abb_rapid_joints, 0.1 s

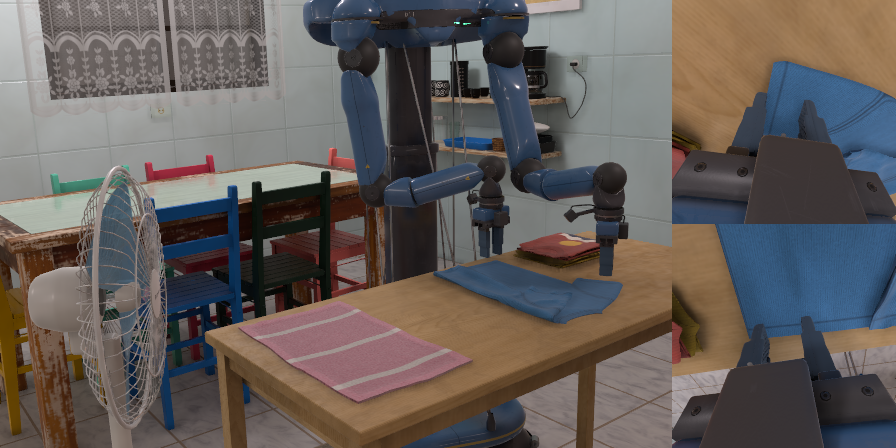R joints -57 0 107 0 -107 38, 271 82 824, 0 0 -100, 33 -94 0, 37. L joints 6 15 88 0 -103 46, 524 262 824, 0 0 -100, 79 -62 0, 37. Torso joints 687. Base. Camera 1998 -805 1348, -94 25 -22, 26 96 -4
T_ROB_R: MoveAbsJ [-57.3,0.4,106.8,0.0,-107.1,38.0], vmax, fine, tool0;
T_ROB_R: g_MoveTo 36.6;
T_ROB_L: MoveAbsJ [5.9,14.9,88.5,-0.2,-103.4,46.0], vmax, fine, tool0;
T_ROB_L: g_MoveTo 37.1;
Set_torso [687.3];
Set_base [0.0,0.0,0.0];

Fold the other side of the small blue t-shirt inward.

T_ROB_R: MoveAbsJ [-57.5,0.5,106.8,0.0,-107.2,38.1], vmax, fine, tool0;
T_ROB_L: MoveAbsJ [5.3,15.0,88.2,-0.1,-103.3,46.6], vmax, fine, tool0;
Set_base [-1.0,3.3,0.0];
